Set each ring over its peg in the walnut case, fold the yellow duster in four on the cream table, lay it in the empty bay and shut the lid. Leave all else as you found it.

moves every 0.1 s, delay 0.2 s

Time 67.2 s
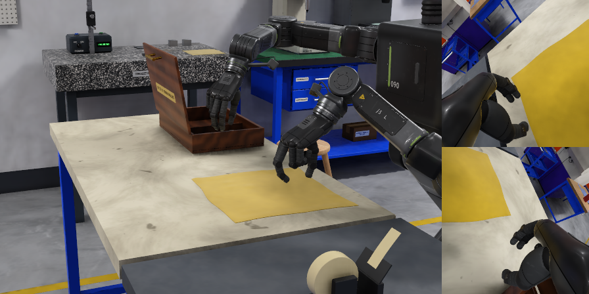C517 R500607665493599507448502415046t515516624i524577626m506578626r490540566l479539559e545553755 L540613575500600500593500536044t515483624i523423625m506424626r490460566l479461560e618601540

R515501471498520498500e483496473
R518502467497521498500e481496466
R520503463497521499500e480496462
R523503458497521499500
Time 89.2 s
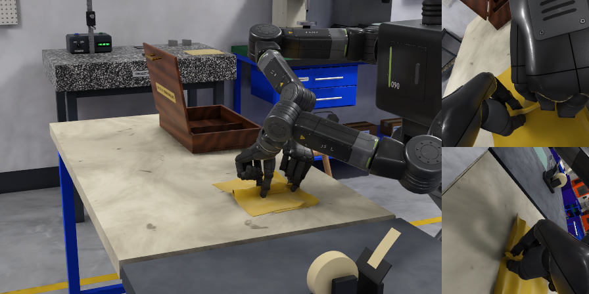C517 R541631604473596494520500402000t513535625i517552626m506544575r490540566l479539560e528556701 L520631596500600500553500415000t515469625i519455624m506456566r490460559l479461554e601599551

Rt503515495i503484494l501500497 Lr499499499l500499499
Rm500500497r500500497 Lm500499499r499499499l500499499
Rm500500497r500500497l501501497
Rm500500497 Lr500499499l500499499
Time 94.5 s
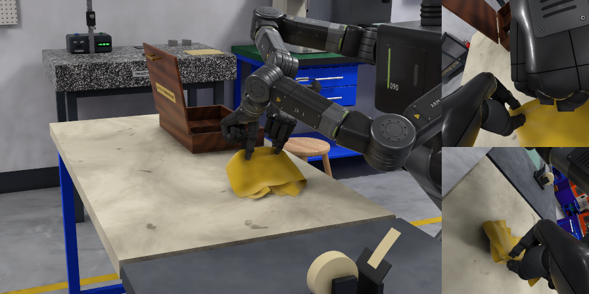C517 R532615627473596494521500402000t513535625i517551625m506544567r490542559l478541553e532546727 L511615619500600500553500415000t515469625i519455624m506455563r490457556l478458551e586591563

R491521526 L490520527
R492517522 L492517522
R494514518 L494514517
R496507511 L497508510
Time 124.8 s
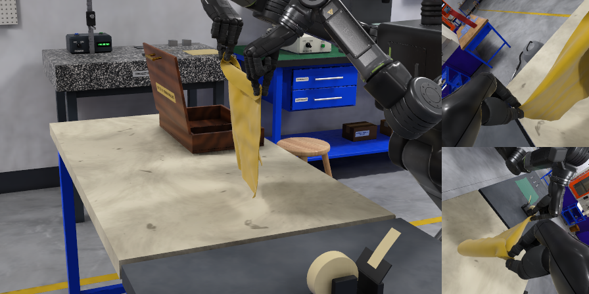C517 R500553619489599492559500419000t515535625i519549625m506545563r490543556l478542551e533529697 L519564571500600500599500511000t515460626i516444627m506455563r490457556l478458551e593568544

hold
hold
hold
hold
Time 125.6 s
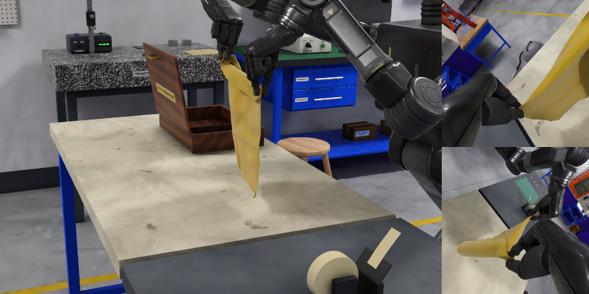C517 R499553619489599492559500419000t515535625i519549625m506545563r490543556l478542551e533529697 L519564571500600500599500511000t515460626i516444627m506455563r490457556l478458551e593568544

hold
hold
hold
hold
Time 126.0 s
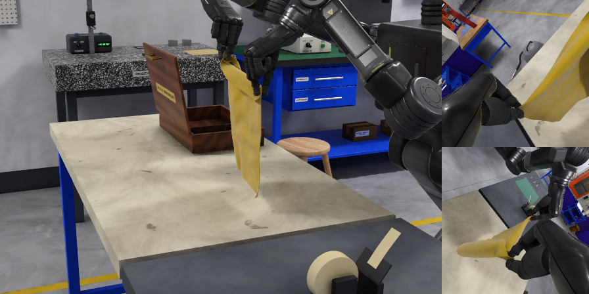C517 R499553619489599492559500419000t515535625i519549625m506545563r490543556l478542551e533529697 L519564571500600500599500511000t515460626i516444627m506455563r490457556l478458551e593568544

hold
R503499500 L501498500500501500500
R516500497 L501498497499506500500
R531501493 L501497494498511500500
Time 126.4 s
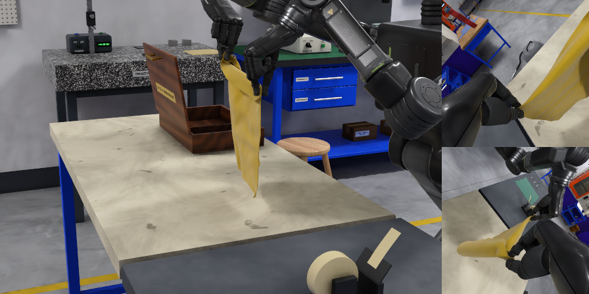C517 R499553619489599492559500419000t515535625i519549625m506545563r490543556l478542551e533529697 L519564571500600500599500511000t515460626i516444627m506455563r490457556l478458551e593568544

R545503490 L501497491497516500500
R552503488e501495517 L501497490497519500500
R554504487 L500497489497521501500
R553504485 L500497489497521501500
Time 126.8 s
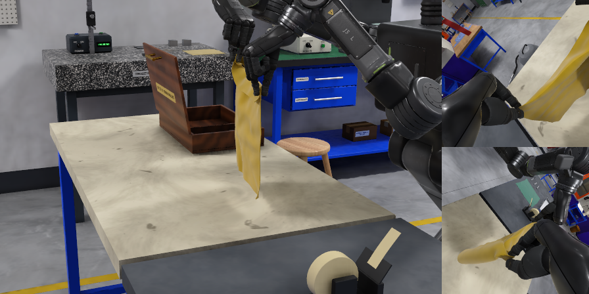C517 R509554617489599492559500419000t515535625i519549625m506545563r490543556l478542551e533529702 L518564569500600498600500499000t515460626i516444627m506455563r490457556l478458551e594568543

R552505482 L500498488496521501500
R550504478e503493492 L501499488496521501500
R546504474e505489484 L501500488497521502500
R544504469499500500500 L502500488497521502500
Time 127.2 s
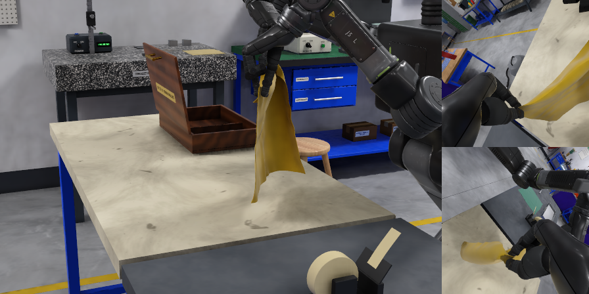C517 R529556611489599492559500419000t515535625i519549625m506545563r490543556l478542551e534527705 L518563564498600494596500471000t515460626i516444627m506455563r490457556l478458551e596567541

R541504464499500501500 L502501488497520502500
R538504459 L502502487497521502500
R536504457499500501500e510494459 L502503487497520502500
R535505457e513493459 L502503487497520503500
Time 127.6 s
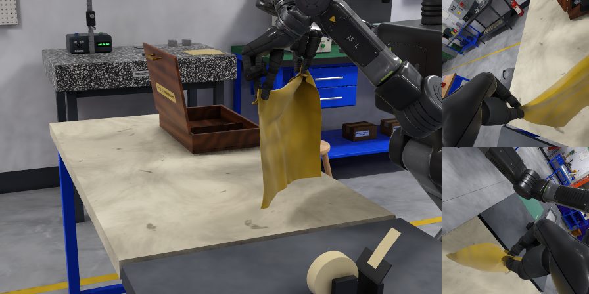C517 R545558600488599492559500419000t515535625i519549625m506545563r490543556l478542551e536523697 L518564559494599490584500447000t515460626i516444627m506455563r490457556l478458551e597566540

R535504457499500501500e516493458 L502502488497520503500
R533505460e516497460 L502503490498520503500
R526509472e511501472 L499508499499519502500
R516516489e503504488 L495515509499518500500
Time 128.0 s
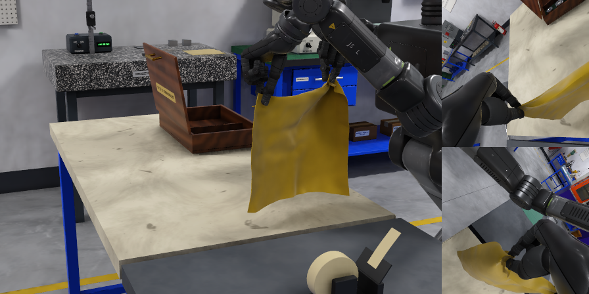C517 R559560583487599491559501419000t515535625i519549625m506545563r490543556l478542551e541520681 L519565553488599489567500426000t515460626i516444627m506455563r490457556l478458551e597566539

R502521510499500499500e493507507 L491520521499514499500
R493524524500500499500 L489523528500511499500
R488526532501500498500 L488524532501508499500
R489526532501500498500 L489524532501506499500
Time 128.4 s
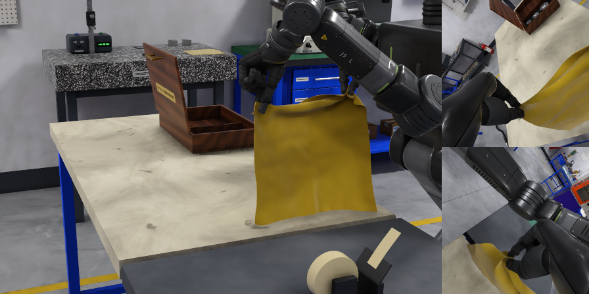C517 R566566576487599491559500419000t515535625i519549625m506545563r490543556l478542551e543521675 L517570555484598492548500412000t515460626i516444627m506455563r490457556l478458551e595566542

R489527532501500498500 L489525532501504499500
R489527533501500498500e487513530 L489526532501502499500
R488528534 L489526534502501499500
R487528535502500498500 L488526535
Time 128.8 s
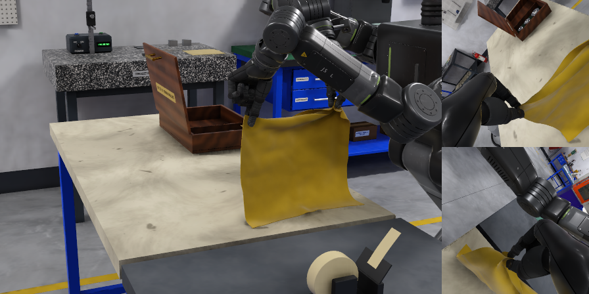C517 R561576588490599492559500419000t514535625i519549625m506545563r490543556l478542551e537526686 L512580567485599494540501409000t516460626i516444627m506455563r490457556l478458551e591572547

R487529535 L488527535502500500500
R488528534502500498500e492517529 L488527534
R488529534e494516529 L488527534
R488528534502500498500e495518530 L488526533501500500500e493511516
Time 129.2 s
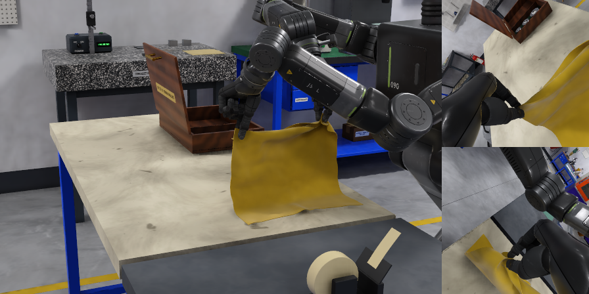C517 R556587600492599494559500419000t514535625i519549625m506545563r490543556l478542551e532532697 L507591579486599496540502408000t516460626i516444627m506455563r490457556l478458551e588578552

R488528534e496520530 L488526534502500500500e493510516
R488528533501500498500e497520529 L489526533e493511518
R488528532501500498500e499519529 L489527533502500501500e493512519
R488527532502500498500 L489524532502500501500e492511521
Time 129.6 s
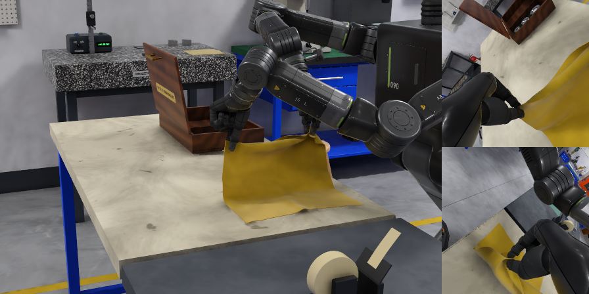C517 R551598613494600496559500419000t514535625i519549625m506545563r490543556l478542551e530539709 L502601592487599498540503408000t516460626i516444627m506455563r490457556l478458551e585583558

R489526530 L490523530502500500500e493509520
R490525528502500499500 L490522528502500500500
R491523527502500498500 L491521526502500501500
R491522526 L491520526503500501500
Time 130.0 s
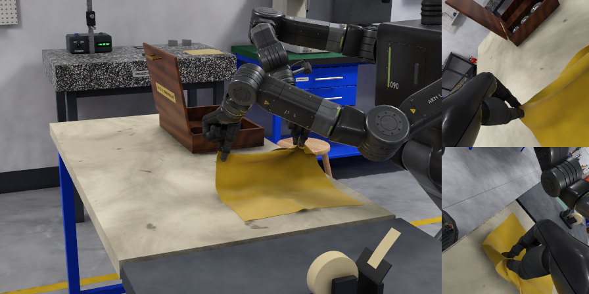C517 R546609625496600497559500419000t514535625i519549625m506545563r490543556l478542551e530546720 L498611604487599500539506408000t516460626i516444627m506455563r490457556l478458551e582587566

R491522525502500498500 L492519525
R491522524 L492519523502500500500
R494522518501500499500e503511511 L494519518500500500500
R497520510501500499500e501509504 L497517510499500500500
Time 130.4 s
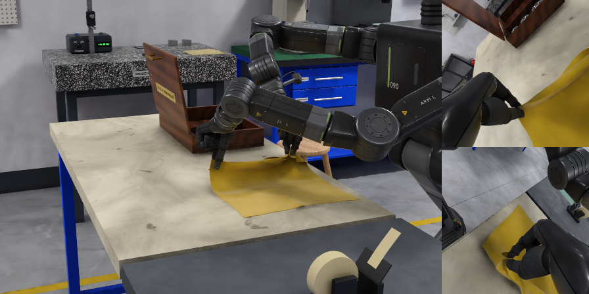C517 R542618635499600499559500419000t514535625i519549625m506545563r490543556l478542551e531552728 L494620614487599504540509409000t516460626i516444627m506455563r490457556l478458551e580589573

R501517501e499507498 L501514502497500499500
R503514495e498508494 L503512495496500498500
R504512492e497506491 L504511493495500498500
R504511492e497505491 L504509493495500498500
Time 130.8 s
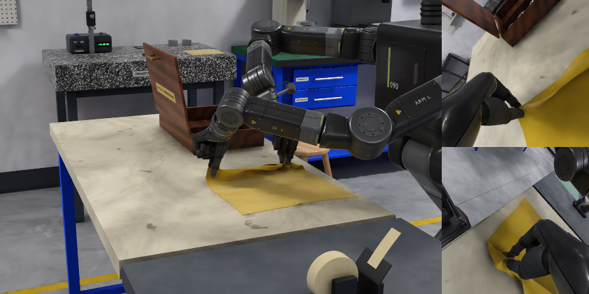C517 R540626640501600500559500419000t514535625i519549625m506545563r490543556l478542551e532556731 L492627619488599502539507408000t516460626i516444627m506455563r490457556l478458551e579590578

R503507495 L503506495496500499500
R502503497
hold
hold
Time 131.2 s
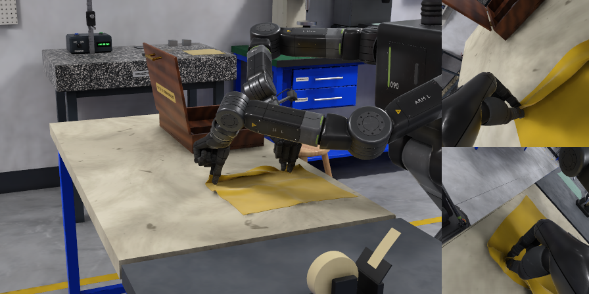C517 R541630638500600500559500419000t513535625i519549625m506545563r490543556l478542551e531558728 L493630617490599497539501408000t516460626i516444627m506455563r490457556l478458551e579590579

R502499503499499500500 L500502500t500486495i502515495m500500501r500500501
R502497506499499499500 L500502502t500502499i501500499m500501505r500502503l501501503
R502495508498499499500 L499501503t500515499i499482500m500499507r500501505l501502507
R501494508 L500501504t499527499i499476500m500501509r500502505l500502505e498496501
